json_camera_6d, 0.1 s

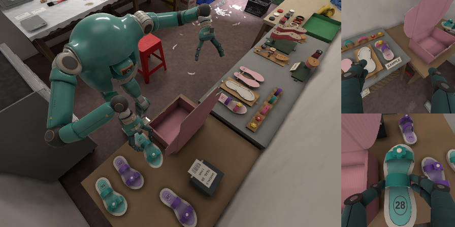R -121 145 757, 37 78 50, -73 57 -36, 49, tips 0 -33 145, 12 30 146, -12 36 147. L 220 -327 896, 18 97 19, -98 19 -7, 126, tips 0 75 145, 12 -74 147, -12 -74 147. Base. Camera 1627, 1 -51 -86
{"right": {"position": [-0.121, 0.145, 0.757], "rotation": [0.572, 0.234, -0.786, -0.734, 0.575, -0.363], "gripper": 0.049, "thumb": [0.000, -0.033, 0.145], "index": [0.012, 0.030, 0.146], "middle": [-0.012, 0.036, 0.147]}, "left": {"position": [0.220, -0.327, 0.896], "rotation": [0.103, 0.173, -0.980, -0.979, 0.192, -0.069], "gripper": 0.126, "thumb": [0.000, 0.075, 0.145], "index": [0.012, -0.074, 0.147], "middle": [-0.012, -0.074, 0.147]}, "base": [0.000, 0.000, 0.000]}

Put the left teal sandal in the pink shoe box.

{"right": {"position": [-0.122, 0.142, 0.755], "rotation": [0.594, 0.212, -0.776, -0.709, 0.592, -0.382], "gripper": 0.035, "thumb": [0.000, -0.021, 0.143], "index": [0.012, 0.024, 0.145], "middle": [-0.012, 0.024, 0.145]}, "left": {"position": [0.220, -0.327, 0.896], "rotation": [0.103, 0.173, -0.980, -0.979, 0.192, -0.069], "gripper": 0.126, "thumb": [0.000, 0.075, 0.145], "index": [0.012, -0.074, 0.147], "middle": [-0.012, -0.074, 0.147]}, "base": [0.000, 0.000, 0.000]}
